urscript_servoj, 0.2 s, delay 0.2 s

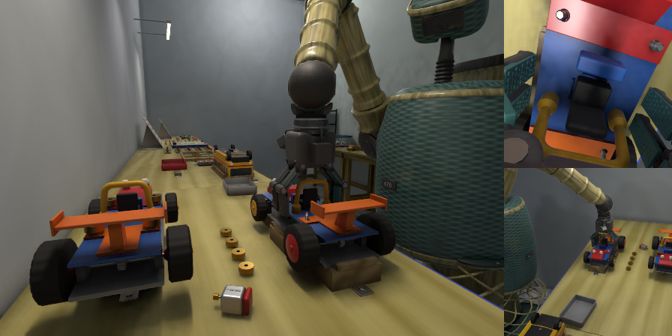R joints 150 -8 47 108 -22 -48 144, 544 202 75, 0 0 -100, -99 -11 0, 103. Torso joints 402. Camera 758 681 246, -21 -96 -18, -98 21 0
servoj([2.6257, -0.1442, 0.8188, 1.8784, -0.3797, -0.8382, 2.5159])
rq_move(20)
set_torso([0.402])

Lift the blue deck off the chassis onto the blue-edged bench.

servoj([2.6249, -0.1434, 0.8193, 1.8778, -0.3809, -0.8391, 2.5166])
rq_move(36)
